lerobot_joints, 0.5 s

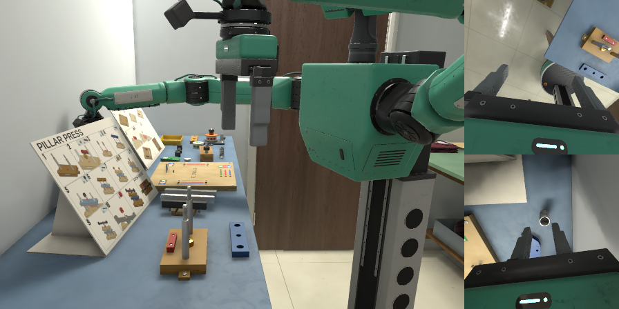R joints 90 37 -97 44 -84 85 -67, 775 -445 106, 0 0 -100, 96 -27 0, 35. L joints 136 58 -119 100 114 -97 37, 539 374 348, 0 0 -100, 0 -100 0, 110. Torso joints 626. Base. Camera 707 829 431, -31 -92 -24, -95 32 2
{"right_j1.pos": 90.4, "right_j2.pos": 36.7, "right_j3.pos": -97.3, "right_j4.pos": 44.1, "right_j5.pos": -84.5, "right_j6.pos": 85.2, "right_j7.pos": -67.2, "right_grip.pos": 32, "left_j1.pos": 136.5, "left_j2.pos": 58.5, "left_j3.pos": -119.3, "left_j4.pos": 100.3, "left_j5.pos": 114.4, "left_j6.pos": -97.4, "left_j7.pos": 37.4, "left_grip.pos": 100, "t1.pos": 626.4, "forward.pos": 0.0, "left.pos": 0.0, "turn_left.pos": 0.0}

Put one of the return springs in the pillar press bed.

{"right_j1.pos": 86.9, "right_j2.pos": 35.2, "right_j3.pos": -97.2, "right_j4.pos": 40.2, "right_j5.pos": -84.6, "right_j6.pos": 82.3, "right_j7.pos": -69.6, "right_grip.pos": 32, "left_j1.pos": 136.5, "left_j2.pos": 58.5, "left_j3.pos": -119.3, "left_j4.pos": 100.4, "left_j5.pos": 114.4, "left_j6.pos": -97.4, "left_j7.pos": 37.4, "left_grip.pos": 100, "t1.pos": 626.4, "forward.pos": 0.0, "left.pos": 0.0, "turn_left.pos": 0.0}
